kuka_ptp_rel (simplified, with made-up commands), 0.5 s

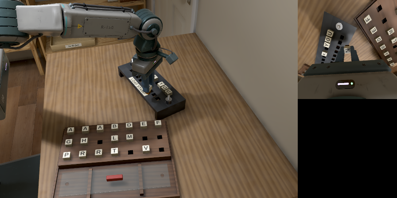R joints -130 -65 -120 72 -55 73 58, 650 -223 105, -1 0 -100, -74 -67 0, 19. Torso joints 557. Camera 448 -896 697, 21 70 -68, 95 -31 -2

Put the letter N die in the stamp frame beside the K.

PTP_REL {A1 -12.35, A2 0.03, A3 -3.83, A4 -3.72, A5 2.78, A6 -0.92, A7 30.91}
GRIP(9.0)
